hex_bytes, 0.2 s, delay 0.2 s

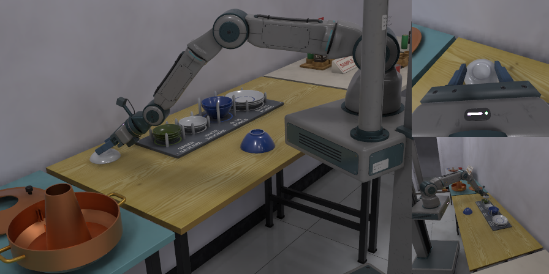R -377 637 1522, -83 52 19, 22 0 98, 66. Base. Camera 679, -3 38 92, 100 8 0

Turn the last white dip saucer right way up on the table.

7D780081B800800800675800800800
